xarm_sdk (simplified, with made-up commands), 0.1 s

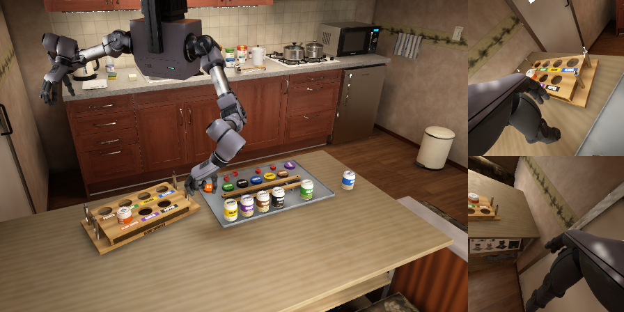R 394 -304 1191, 0 0 -100, 100 0 0, 96, tips 15 -12 123, 26 105 124, 5 106 125, -16 106 122, -40 102 103. L 536 423 981, 0 0 -100, -38 92 0, 60, tips 15 -9 125, 24 -84 126, 5 -84 126, -11 -40 66, -27 -38 59. Base. Camera 1441 883 1673, -82 -31 -48, -36 93 1
right.set_servo_cartesian([394.2, -303.7, 1190.6, 180.0, -0.1, 90.0])
right.set_gripper_position(850)
right.move_thumb(15.0, -12.0, 123.1)
right.move_index(25.9, 105.4, 124.4)
right.move_middle(5.0, 106.3, 125.3)
right.move_ring(-16.1, 106.2, 121.7)
right.move_little(-39.7, 102.0, 103.2)
left.set_servo_cartesian([535.8, 422.6, 981.2, 179.9, 0.0, -157.6])
left.set_gripper_position(527)
left.move_thumb(15.5, -9.3, 124.6)
left.move_index(23.8, -83.9, 125.6)
left.move_middle(5.0, -83.8, 125.8)
left.move_ring(-11.3, -40.1, 66.3)
left.move_little(-27.0, -37.5, 59.2)
base.move(0.0, 0.0, 0.0)

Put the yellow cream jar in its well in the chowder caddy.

right.set_servo_cartesian([394.1, -303.6, 1190.5, 180.0, 0.0, 90.0])
left.set_servo_cartesian([507.1, 468.7, 971.4, 179.9, 0.0, -166.5])
left.move_thumb(15.3, -8.9, 124.6)
left.move_index(24.1, -84.0, 125.6)
left.move_middle(5.0, -83.7, 125.9)
left.move_ring(-11.5, -40.4, 66.0)
left.move_little(-27.5, -38.2, 59.1)
base.move(-0.1, 0.1, 0.0)
